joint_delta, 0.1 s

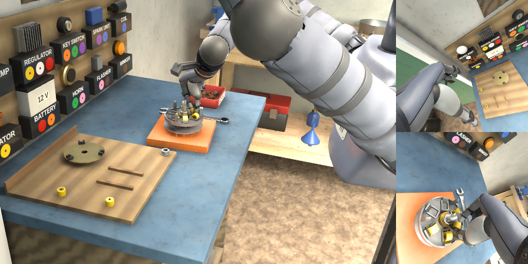R joints 118 30 -120 113 81 -95 122, 499 -189 88, -11 -10 -99, 68 -73 0, 8, tips 15 30 124, 16 60 126, 7 45 63, -10 42 56, -22 42 51. L joints 125 20 -75 66 -100 104 -132, 580 119 443, 0 0 -100, -100 -9 0, 96, tips 15 12 123, 21 -106 124, 4 -106 125, -13 -107 122, -28 -104 102. Torso joints 604. Base. Camera 331 877 570, 12 -88 -46, -98 -17 6

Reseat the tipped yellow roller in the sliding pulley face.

R513504510498512489488502t500500500i499504500m500499503r500500502l500499502 B500500500
